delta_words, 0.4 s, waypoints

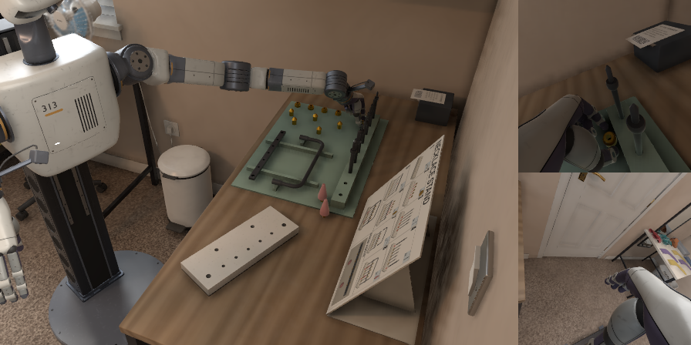R -438 655 547, 0 100 0, 39 0 -92, 96, tips 15 -12 123, 21 106 124, 4 106 125, -13 107 122, -28 104 102. L 355 876 1388, 32 94 -13, -38 0 -92, 16, tips 16 -25 125, 15 -69 126, 6 -43 75, -10 -40 67, -22 -39 60. Base. Camera 897, 0 62 78, 100 1 0

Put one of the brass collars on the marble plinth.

R right 1 tipaway 0 L down 3 tipaway 0 close 16t499494500i500507500m500501500r500500499l501500500 B500500500
